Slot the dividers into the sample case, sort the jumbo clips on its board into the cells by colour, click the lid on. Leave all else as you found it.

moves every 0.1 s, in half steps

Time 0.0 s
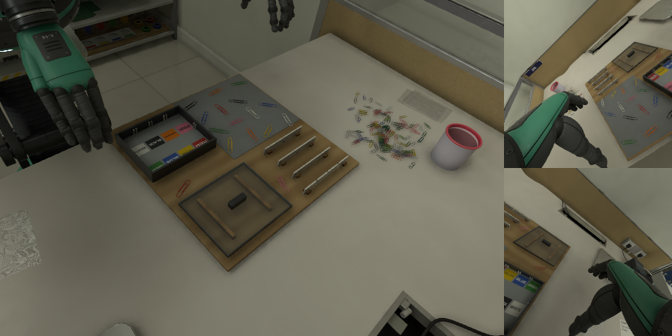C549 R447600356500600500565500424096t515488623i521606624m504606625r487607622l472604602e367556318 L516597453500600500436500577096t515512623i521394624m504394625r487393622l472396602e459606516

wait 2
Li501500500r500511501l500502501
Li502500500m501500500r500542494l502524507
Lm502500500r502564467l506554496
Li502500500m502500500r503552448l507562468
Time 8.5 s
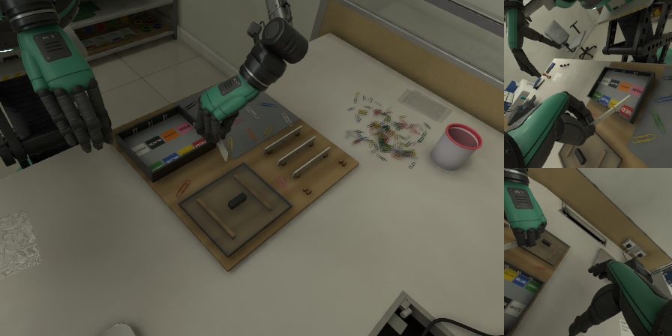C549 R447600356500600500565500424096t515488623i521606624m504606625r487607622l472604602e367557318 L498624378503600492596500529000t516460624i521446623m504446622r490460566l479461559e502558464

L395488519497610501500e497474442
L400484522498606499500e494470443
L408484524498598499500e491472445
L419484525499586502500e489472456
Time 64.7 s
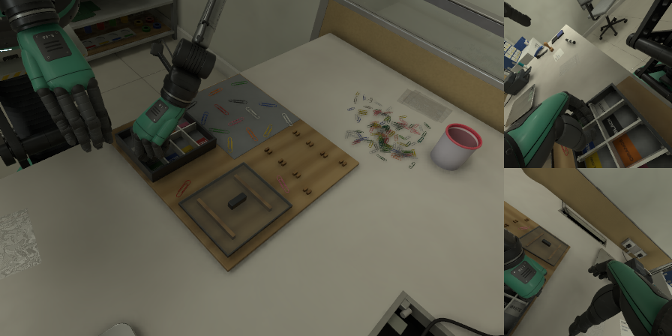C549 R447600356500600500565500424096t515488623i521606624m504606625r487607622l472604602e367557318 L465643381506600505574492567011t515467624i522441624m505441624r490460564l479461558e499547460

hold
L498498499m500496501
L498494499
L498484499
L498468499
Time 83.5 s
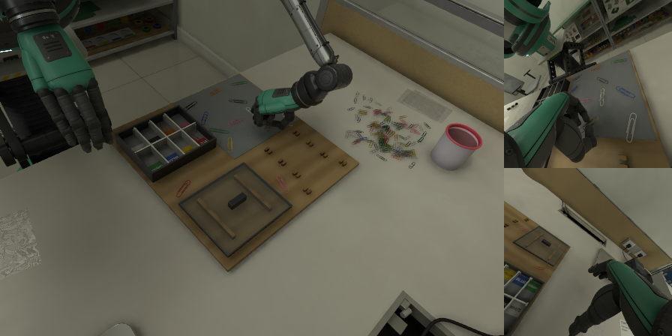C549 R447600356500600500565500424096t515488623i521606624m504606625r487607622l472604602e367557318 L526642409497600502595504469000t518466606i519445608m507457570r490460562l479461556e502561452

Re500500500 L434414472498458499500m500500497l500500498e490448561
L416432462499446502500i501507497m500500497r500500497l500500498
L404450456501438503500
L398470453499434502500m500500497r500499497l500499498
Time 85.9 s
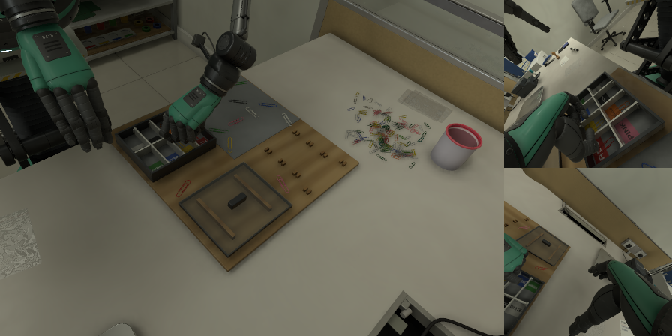C549 R447600356500600500565500424096t515488623i521606624m504606625r487607622l472604602e367557318 L480640389497600497579504561014t517474606i517434608m507457568r490459560l478460554e499553476

L542486540500564500500t499503500m499500506l500501503
L552492550502584501500i500498500m499500505r500500502l501502503
L556496557502592501500r500500502
L558500558503596499500m500500502r500500502l501501503
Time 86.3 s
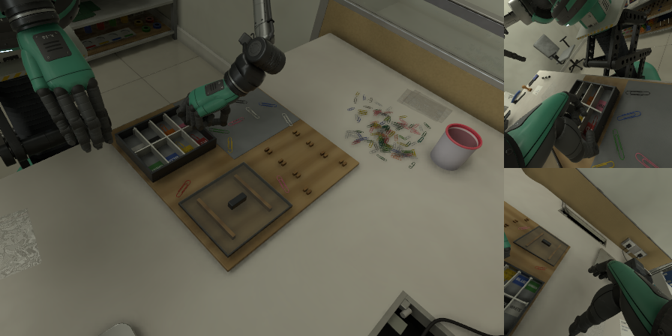C549 R447600356500600500565500424096t515488623i521606624m504606625r487607622l472604602e367557318 L490638400496600499599505509016t517475606i517431608m506457574r490460563l479462557e500555472

L559504559501598498500r500500502e507492445
L559512559503598499500r500500502e505492448
L558516558503594499500l500499501e503494456
L552524552503586499500r500500501
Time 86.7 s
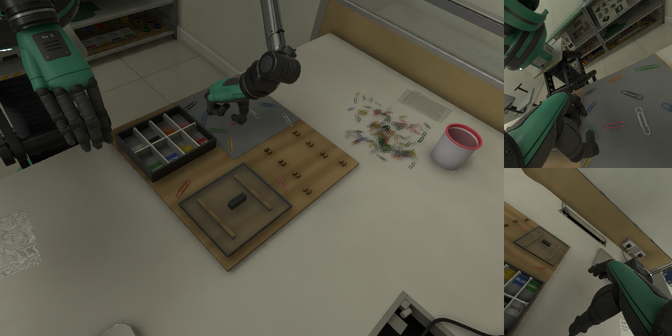C549 R447600356500600500565500424096t515488623i521606624m504606625r487607622l472604602e367556318 L502641411496600501585504447016t517475606i517431608m506457574r490460566l479461559e501554463

L545530544503572499500
L530532529503548499500
L517528516501526498500
L506518506
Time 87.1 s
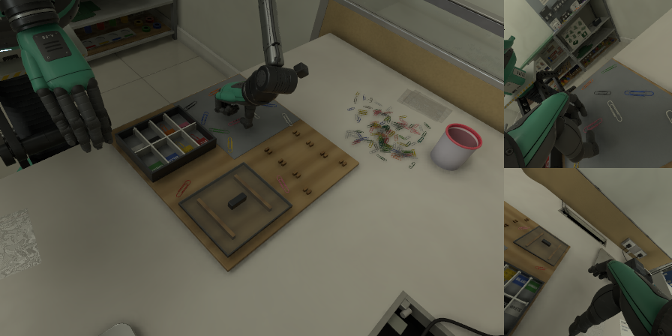C549 R447600356500600500565500424096t515488623i521606624m504606625r487607622l472604602e367556318 L507647416497600503565504424016t517475606i517431608m506457574r490460566l479461559e502555459

L502508501501504498500
hold
hold
hold
L500508500t501495500i501505500
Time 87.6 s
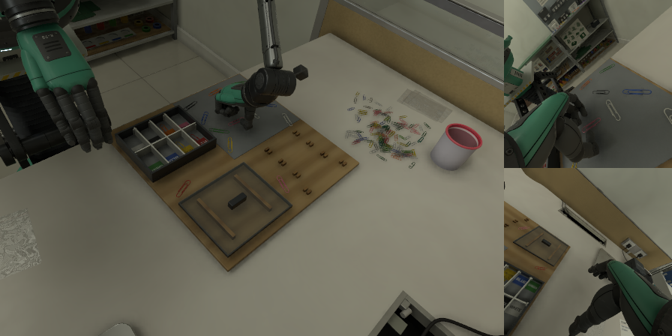C549 R447600356500600500565500424096t515488623i521606624m504606625r487607622l472604602e367556318 L508647416497600503565504424016t517475606i517431608m506457574r490460566l479461559e502555458

L500516500
L500518500i500505500
L501510498i500505500
Lt500499500i500505500
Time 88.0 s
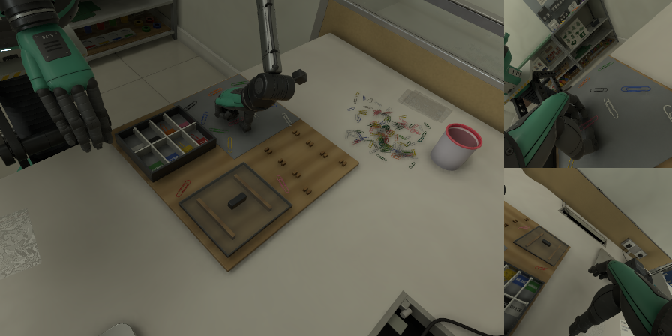C549 R447600356500600500565500424096t515488623i521606624m504606625r487607622l472604602e367556318 L508650416497600503565504424008t518470606i518436608m506457574r490460566l479461559e502556457

Lt500499500i501505500
Lt500498500i501505500
Lt500497500i501505500
Lt500496501i500505501
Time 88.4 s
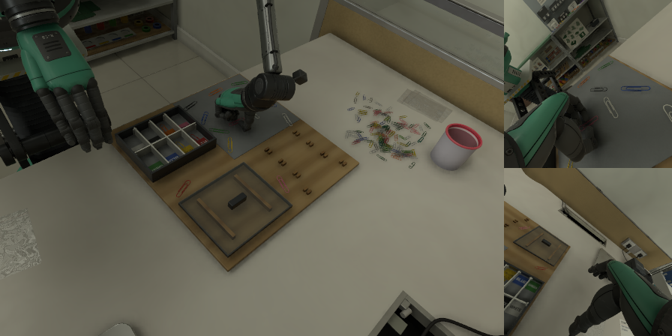C549 R447600356500600500565500424096t515488623i521606624m504606625r487607622l472604602e367556318 L508650416497600503565504424003t518468606i519443608m506457574r490460566l479461559e502556457

Lt500496501i500504501
Li500505500
Lt500500499i500501499
Lt500497497i501504497m500500498r500500498l500500498
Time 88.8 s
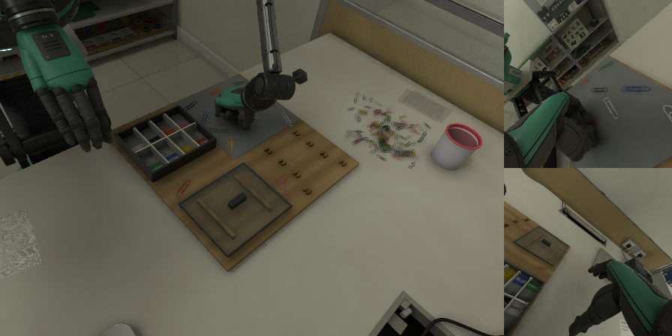C549 R446600357500600500565500424096t515488623i521606624m504606625r487607622l472604602e367556318 L508650416497600503565504424000t518466607i519445609m506457574r490460566l479461559e502556457

L500500500t500494496i501506496m500500497r500500497l501500497
L500490500i501505497m500500497
L496470500498494499500i501507497m500500497r500500497l501499497
L486442497498482499500m500500497r500500497
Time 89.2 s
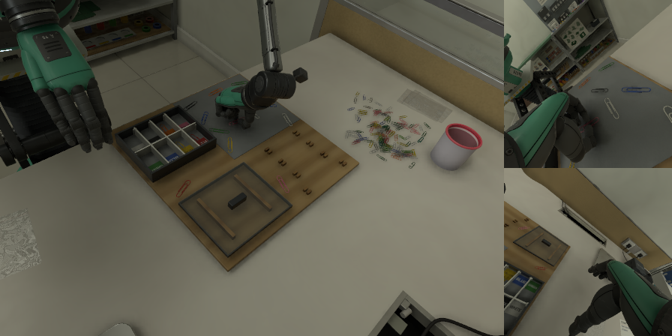C549 R447600356500600500565500424096t515488623i521606624m504606625r487607622l472604602e367556318 L508649416497600503565504424000t518466606i519445608m506457571r490460563l479461557e502555458

L470426493500460500500t501494497m500500497l500500498
L454428489500438500500m500500497r500500497l500500498
L442444485499420502500
L436462484499412502500m500500497r500499497l500499498
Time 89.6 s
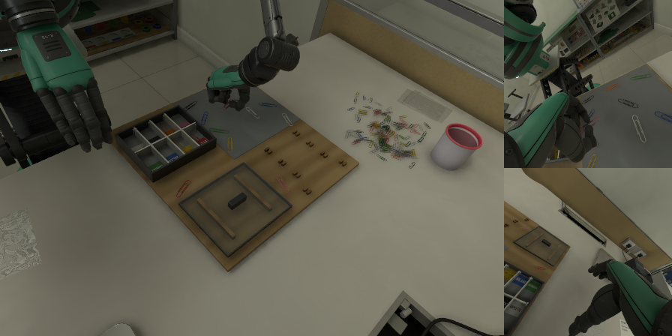C549 R447600356500600500565500424096t515488623i521606624m504606625r487607622l472604602e367556318 L501635414498600502585503448000t518466607i519445609m506457567r490460560l479460554e500552469

L434476483499408502500
L432488482499406502500
L432502482499404502500m500499498r500499499l500499499
L432514482499404502500
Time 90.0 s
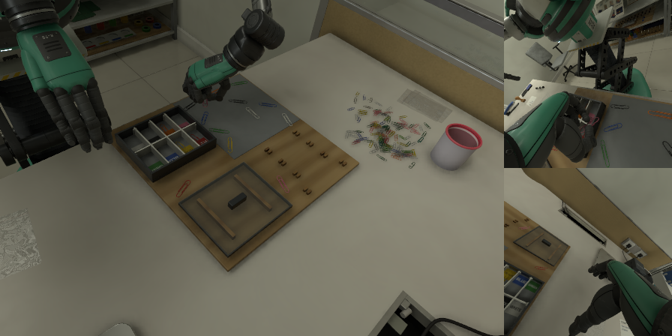C549 R447600356500600500565500424096t515488623i521606624m504606625r487607622l472604602e367556318 L486631410497600500599503517000t518466607i519445609m506456564r490459557l479459552e496559487

L436528484499412502500
L445544484499424502500m500499499r499499499l500499499
L459548487497446501500
L477540492497470501500
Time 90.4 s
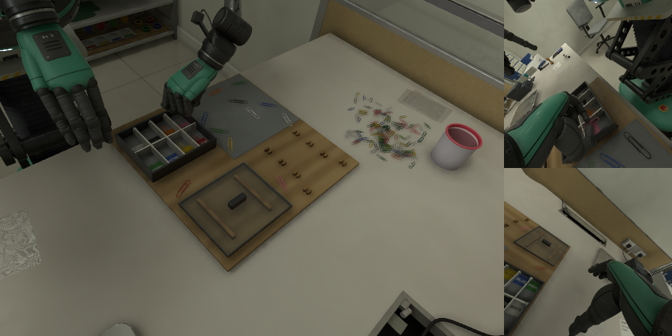C549 R447600357500600500565500424096t515488623i521606624m504606625r487607622l472604602e367556318 L475639407497600498577504564001t518466607i519445609m506455563r490458556l478458551e489575502

L492524498
L500510500500496500500
hold
L499500502500500500500
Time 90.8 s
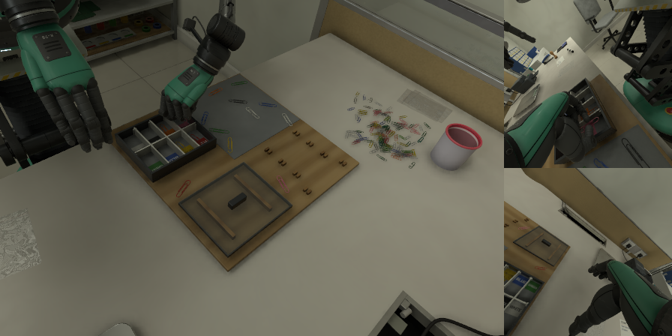C549 R447600356500600500565500424096t515488623i521606624m504606625r487607622l472604602e367556318 L474642407497600497573504568001t518466607i519445609m506455563r490458556l478458551e488577503

hold
Lt500495498i501505497
L500500500t500498499i500502499
L500502500t500501500i500499500
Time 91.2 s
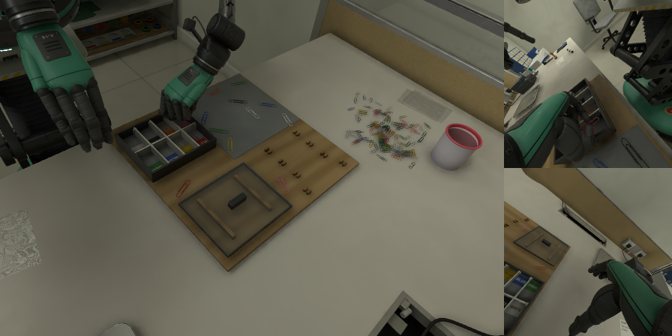C549 R447600356500600500565500424096t515488623i521606624m504606625r487607622l472604602e367556318 L474642407497600497574504568001t518466607i519445609m506455563r490458556l478458551e488577503

L500500500t500502500i500498500
L500496500t500503500i500497500
L506488506500496500500t500505500i499492499m500501504r500501502l500501501
L516482513500490500500t499510500i498488499m500501506r500502506l501502505
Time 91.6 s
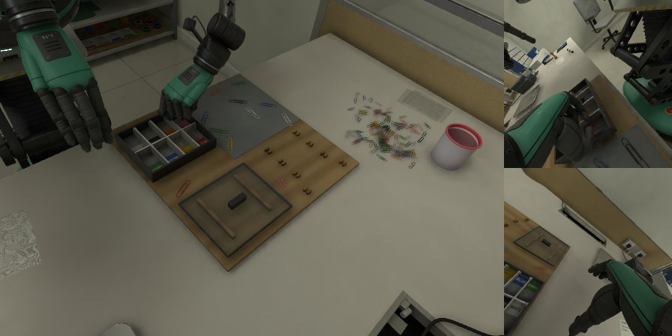C549 R447600356500600500565500424096t515488623i521606624m504606625r487607622l472604602e367556318 L474641407497600497573504568006t518469607i518441608m506455563r490458557l478458551e487578504

L538480531500474500500t499507500m500500506l501503505
L560484552500458500500t499503500m500500506l500501504
L578494571500446500500m500500505r500500502l500500503
L586500577502442501500m500501504r500500502
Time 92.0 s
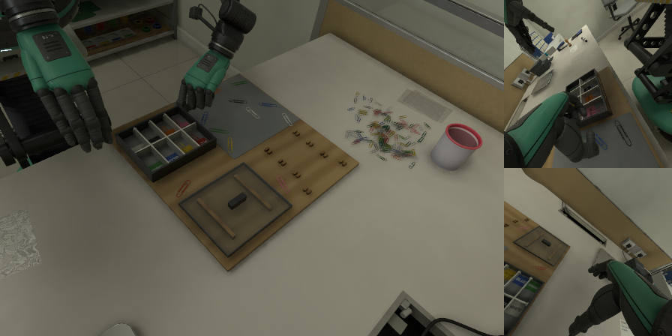C549 R447600356500600500565500424096t515488623i521606624m504606625r487607622l472604602e367556318 L485638416498600495554505584017t517475607i517431608m506456571r490460562l478460556e472595513

L589508579503440499500m500501503
L588514576503440499500r500500502l500500501e432526525
L579524569503446499500m500500501r500500502
L566532555501456498500r500500502
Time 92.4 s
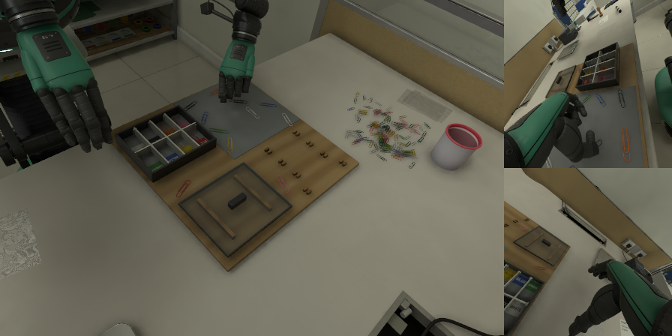C549 R447600356500600500565500424096t515488623i521606624m504606625r487607622l472604602e367557318 L503641430499600496516504599016t517475607i517431608m506457574r490460565l478460558e457602519

L543534534501472498500l501500501
L522530518501486498500
L508518506l501501501
hold
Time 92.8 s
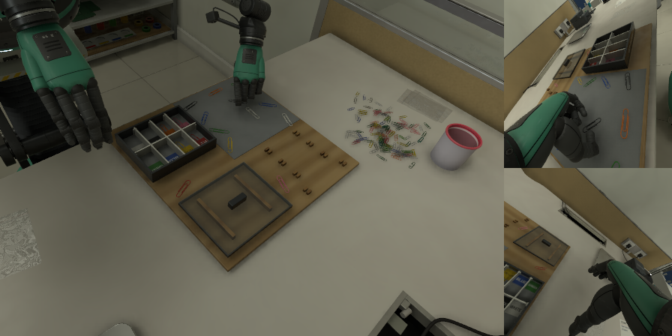C549 R447600356500600500565500424096t515488623i521606624m504606625r487607622l472604602e367557318 L509647435500600496503504600016t517475607i517431608m506457574r490460566l479460559e454604519

hold
hold
hold
L498508499t500497500i500503500
L498516499t501495500i501505500
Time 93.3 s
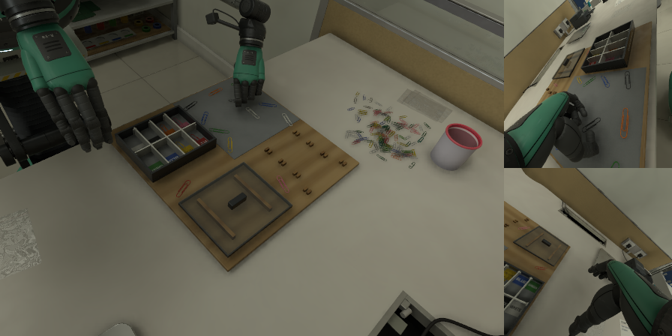C549 R447600356500600500565500424096t515488623i521606624m504606625r487607622l472604602e367557318 L509648435500600496503504600014t517474607i517432608m506457574r490460566l479461559e454604519

L498518499
L501510498i501505500
Lt500498500i500505500
Li500505500
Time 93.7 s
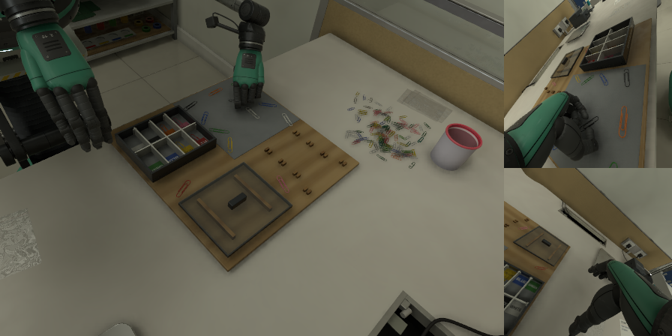C549 R447600357500600500565500424096t515488623i521606624m504606625r487607622l472604602e367557318 L509649435500600496503504600007t518470606i518439608m506457574r490460566l479461559e454604519

Lt500498500i500505500
Lt500497500i501505500
Lt500496500i501505500
Lt500496500i501505500
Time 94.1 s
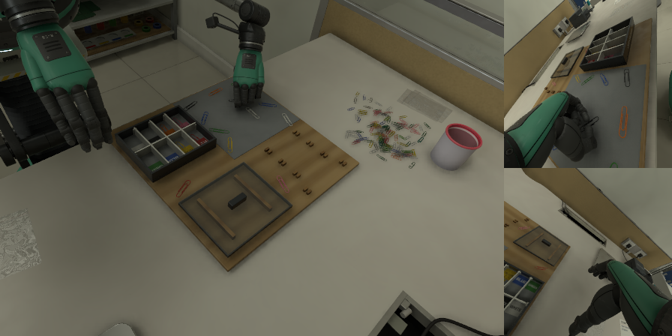C549 R447600356500600500565500424096t515488623i521606624m504606625r487607622l472604602e367557318 L509649435500600496503504600001t518467606i519444608m506457574r490460566l479461559e454604519

Lt500496500i500505500
Lt500500499i500501500
L499504502t500498498i500503498m500500498r500500499l500500499
L499500502t501495497i501505496m500500497r500500497l500500497
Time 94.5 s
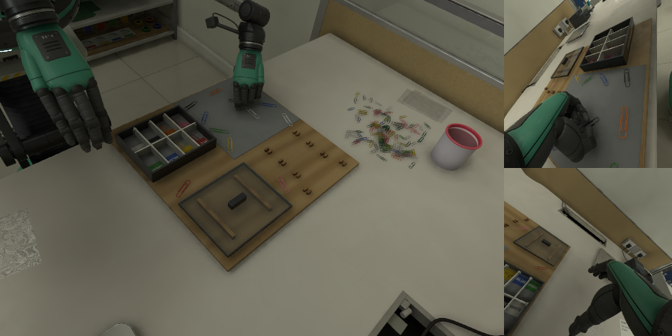C549 R447600356500600500565500424096t515488623i521606624m504606625r487607622l472604602e367557318 L509649435500600496503504600001t517466606i519445608m506457573r490460566l479461559e454604519

L499490502t501494497m500500497l501500497
L494470494500502500500t501494497i502507497m500500497r500500497
L486442488500506500500i501507497m500500497r500500497l501499498
L469424472500514500500m500500497l500500498
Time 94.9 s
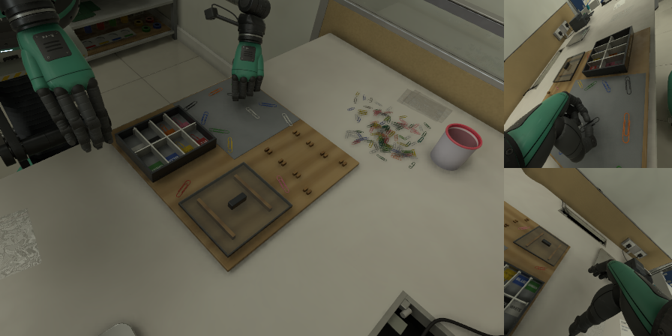C549 R447600356500600500565500424096t515488623i521606624m504606625r487607622l472604602e367557318 L507642433500600496506504600000t518466607i519445608m506456570r490460562l479460556e454604519

L449420455500522500500m500500497r500500497l500500498e534478495
L433432439500530500500m500500497r500500497l500500498e545474492
L423448432499536502500e555472486
L419466427499538502500m500500497r500499497l500499498
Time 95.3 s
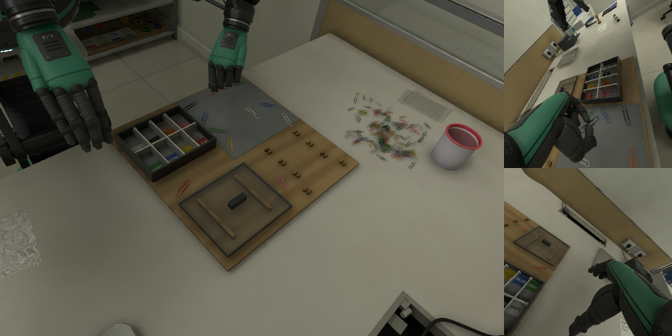C549 R447600356500600500565500424096t515488623i521606624m504606625r487607622l472604602e367557318 L493629422499600496527504596000t518466607i519445608m507456566r490460559l479460553e462599518

L418478425499540502500
L415488421500540500500
L415500421499540502500m500499498r500499499l500499499
L414512423499538502500e594400439
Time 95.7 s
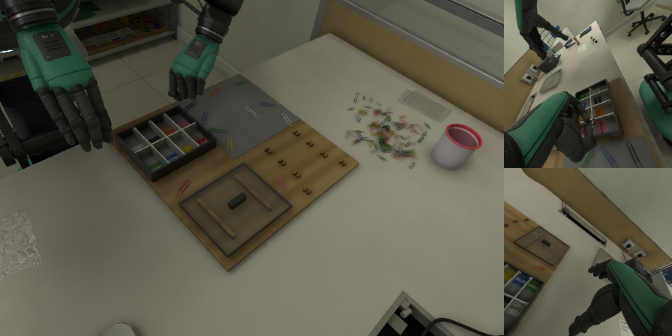C549 R447600356500600500565500424096t515488623i521606624m504606625r487607622l472604602e367557318 L476628407498600497553503585001t518466607i519445608m507456564r490459557l478459552e478589510

L418526425497538501500
L425542433497534501500t500494497r500499499e587354399
L440560443497528501500e568384384
L458560460497520501500
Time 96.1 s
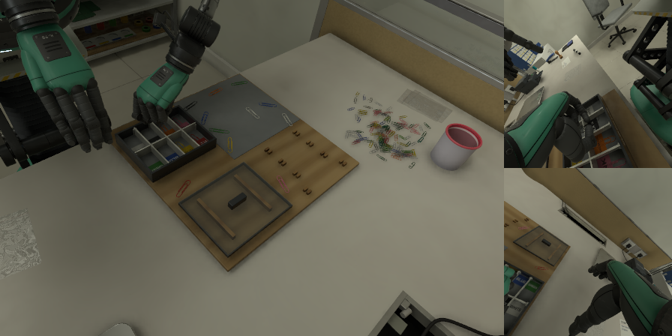C549 R447600356500600500565500424096t515488623i521606624m504606625r487607622l472604602e367557318 L461637395497600498570503571001t518466607i519445608m507455563r490458556l478459551e495563491

L478544477
L495526493
hold
hold
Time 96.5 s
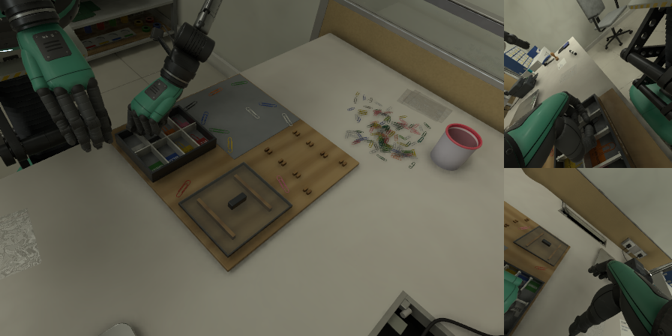C549 R447600357500600500565500424096t515488623i521606624m504606625r487607622l472604602e367557318 L460642393497600497572504570001t518466607i519445608m507455563r490458556l478459551e498560483

L500500500
hold
Lt500495498i501505497r500499500
L500500500t500498499i500502499
Lt500501500i500499500r500501500
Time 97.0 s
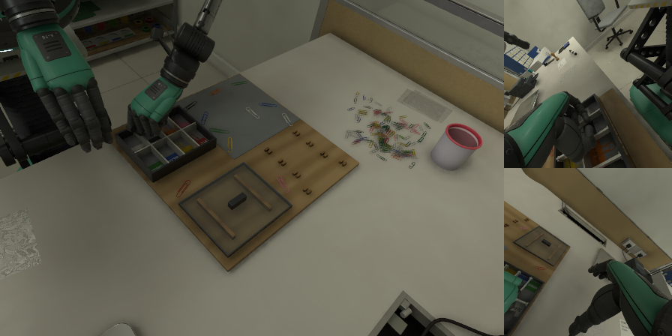C549 R447600356500600500565500424096t515488623i521606624m504606625r487607622l472604602e367557318 L460642393497600497572505570001t518466607i519445608m507455563r490457556l478459551e498560483

Lt500502500i500498500r500501500
L502496501t500503500
L504486502t500505501i499492500m500501503r500501502l500501501
L510474503500494500500t499509500i498488499m500501507r500501504l501503503
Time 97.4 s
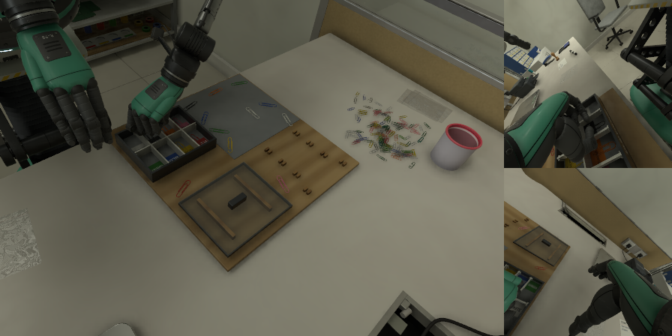C549 R447600356500600500565500424096t515488623i521606624m504606625r487607622l472604602e367557318 L460641393497600497572505570006t518469607i518442608m507456563r490459557l478459551e498560484

L530466511500480500500t499508500i498489499m500502507l501502505
L555464520500464500500t500503499m500500506r500501506
L574472528500452500500i500498500m500500505
L583482531502446501500r500500504l500500502
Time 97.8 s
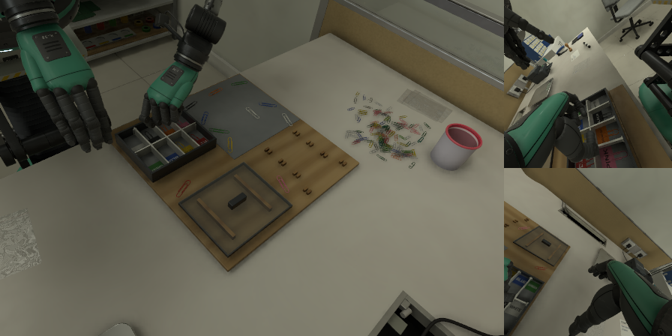C549 R447600356500600500565500424096t515488623i521606624m504606625r487607622l472604602e367557318 L469634396497600496555505583016t517476607i517431608m507457572r491460563l479461556e492570498

L587496533502442501500r500500502
L590506532502442501500r499500502l500500502e442582550
L590520532503442499500e451554537
L585530532501446498500l500500502e459536526
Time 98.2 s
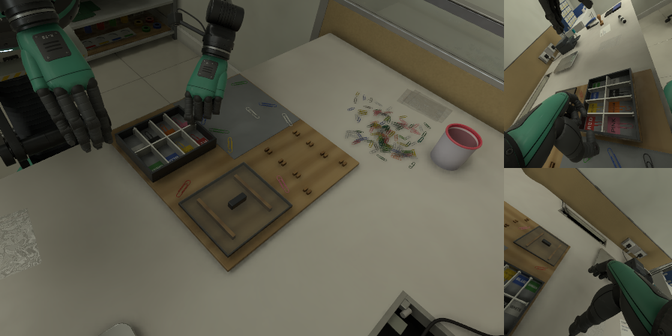C549 R447600356500600500565500424096t515488623i521606624m504606625r487607622l472604602e367557318 L485634401498600495524505597016t517475606i517431608m507457574r490460565l479461558e480588509

L572544527501454498500
L557552521501464498500
L532548512501480498500
L513534505501492498500
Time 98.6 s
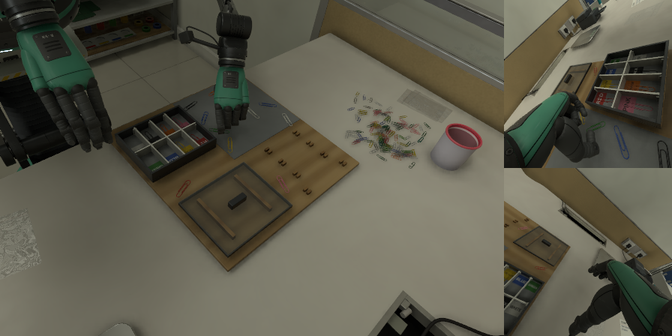C549 R447600356500600500565500424096t515488623i521606624m504606625r487607622l472604602e367557318 L498643405499600495495504600016t517475606i517431608m507457574r490460566l478461560e476591512

L504518502
hold
hold
hold
L500510500t500495500i500505500
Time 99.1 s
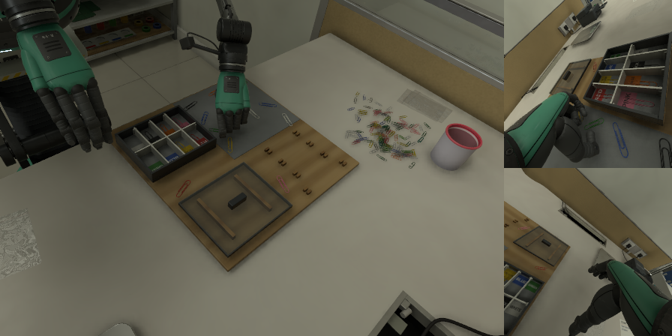C549 R447600356500600500565500424096t515488623i521606624m504606625r487607622l472604602e367557318 L499647406500600496493504600016t517475606i517431608m507457574r490460566l478461560e476591512

L500518500
L500518500i500505500
L500510500t500498500i501505500
Lt500499500i501505500
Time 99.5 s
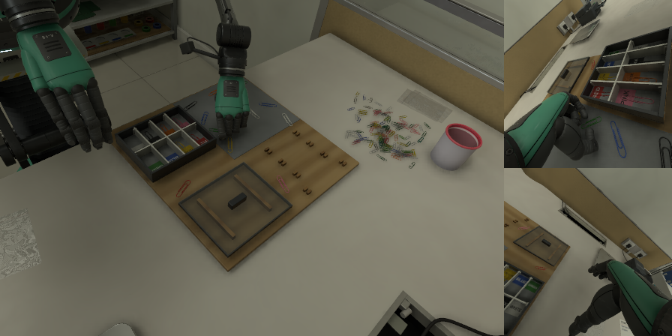C549 R447600356500600500565500424096t515488623i521606624m504606625r487607622l472604602e367557318 L499649406500600496493504600008t517470606i518437608m507457574r490460566l478461560e476591512

Lt500498500i501505500
Lt500497500i500505500
Lt500496500i500505500
Lt500496501i500505501
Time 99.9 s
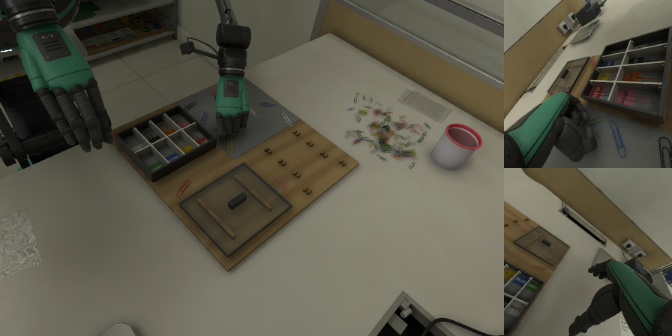C549 R447600356500600500565500424096t515488623i521606624m504606625r487607622l472604602e367557318 L499649406500600496493504600002t517467606i519443607m507457574r490460566l478461560e476591512

Lt500496501i500504501
Lt500501500i500501500
Lt501498498i501502498r500499499l501500499
Lt501496497i501504497m500500497r500500497l501500497
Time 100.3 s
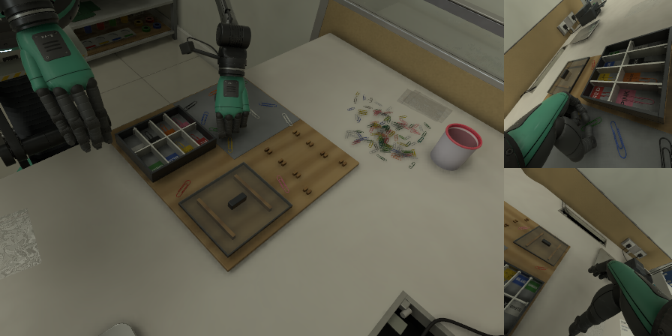C549 R447600356500600500565500424096t515488623i521606624m504606625r487607622l472604602e367557318 L499649406500600495493505600001t517467606i519445608m507457574r490460566l478461559e476591512

L499500502t501494497i501505497
L499492502m500500497r500500497
L496470495500502500500i501507497m500500497r500500497l501499497
L488440489500506500500m500500497
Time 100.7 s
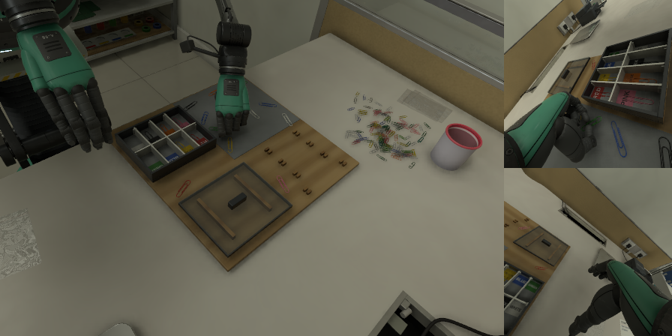C549 R447600356500600500565500424096t515488623i521606624m504606625r487607622l472604602e367557318 L499647406500600496494504600000t518466606i519444608m507457570r490460562l479461556e476591512

L475422475500516500500m500500497r500500497
L459420458500528500500t500494497m500500497r500499497l500500498
L443432440500540500500
L434450433500548500500m500500497r500499497l500500498
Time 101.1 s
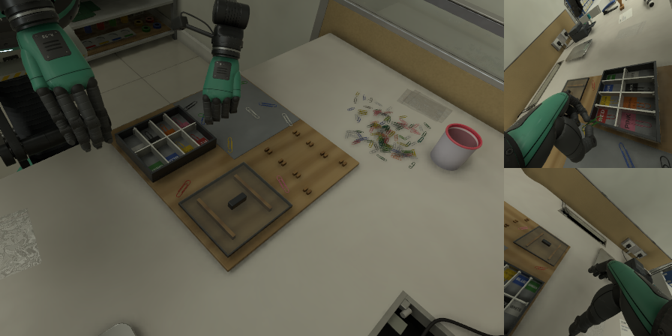C549 R447600357500600500565500424096t515488623i521606624m504606625r487607622l472604602e367557318 L491633398499600496511504599000t518466606i519445608m507457566r490460559l479460553e484584507

L429470428500550500500
L428486428500550500500e563354391
L427502425500550500500m500499498r500499499l500499499e550388377
L424520426499552502500e540436369
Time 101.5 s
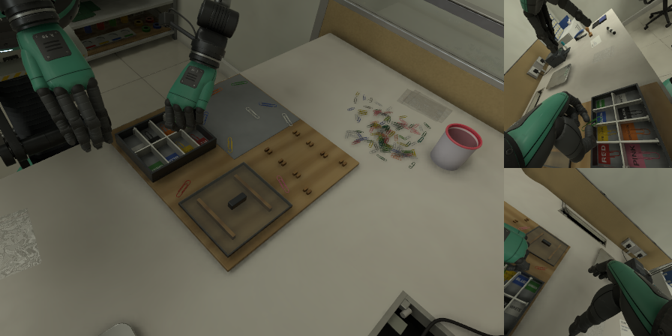C549 R447600356500600500565500424096t515488623i521606624m504606625r487607622l472604602e367557318 L479629386499600497540503591000t518466607i519445608m507457564r490459557l479460552e496557486

L432538432498548504500e532472376
L443556445496538503500m500499500r500499499l500499499
L462558461496524503500
L481546481497512501500
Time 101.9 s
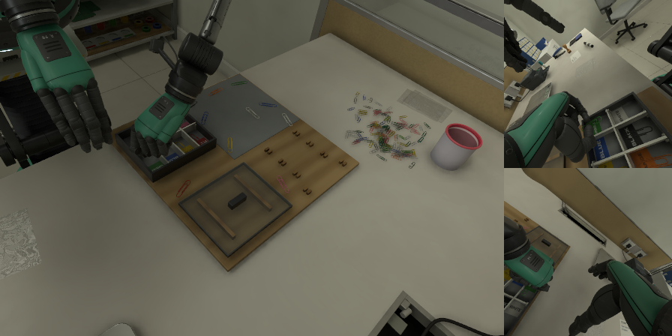C549 R447600356500600500565500424096t515488623i521606624m504606625r487607622l472604602e367557318 L465638374497600498567503574001t518466607i519445608m507455563r490458556l478458551e501554464

L494528494
hold
hold
hold
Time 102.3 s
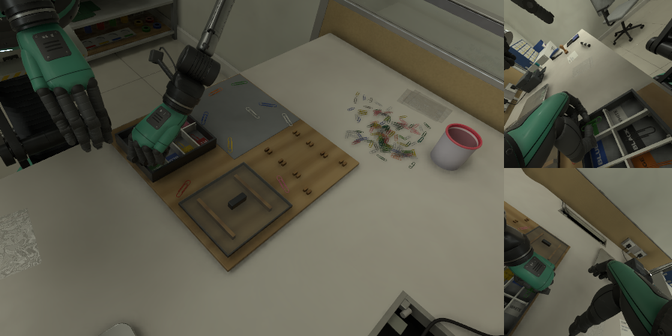C549 R447600356500600500565500424096t515488623i521606624m504606625r487607622l472604602e367557318 L465642373497600497568504573001t518466607i519445608m507455563r490458556l478458551e502556462

L500500500t500496498i501505497
L500502500t500499499i500502499
L500500500t500501500i500499500
L502496501t500502500i500498500
L506486506500502500500t500503500i500497500
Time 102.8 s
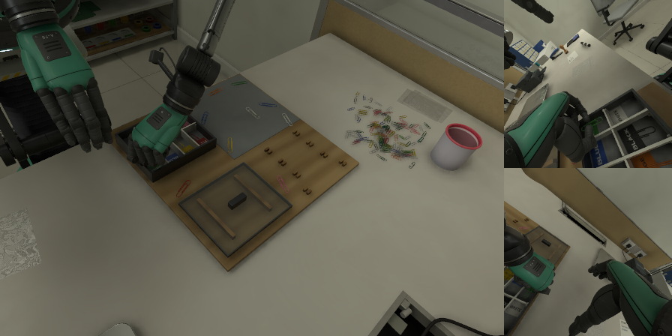C549 R447600356500600500565500424096t515488623i521606624m504606625r487607622l472604602e367557318 L465642373497600497568504573002t518467606i519444608m507455563r490458556l478458551e502556462

L514480516t500505500i499492499m500501504r500502502l500501501
L537480540500504500500t499510500i498488499m500502507r500502506l501502505
L561482564500504500500t499507500m500502508r500501505l500502504
L581486582500506500500t499503500m499500506r500500504l501501506
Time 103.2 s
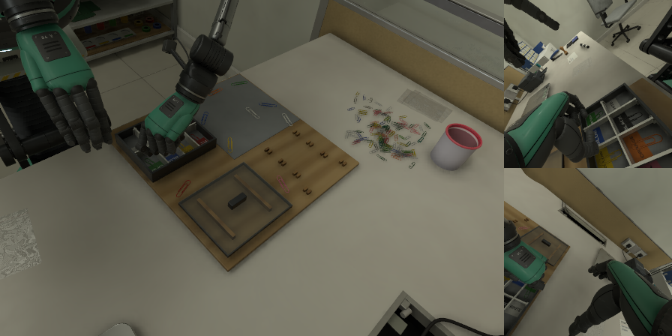C549 R447600356500600500565500424096t515488623i521606624m504606625r487607622l472604602e367557318 L472638380497600497569504572016t517476606i517433607m507457569r490460560l478460554e501558473

L588492590502506501500m499499504r500500502
L591498593502508501500t500499500r500500502l501500504
L593502594503508499500m500500502r500500502l500500502
L593504594503508499500r500500502
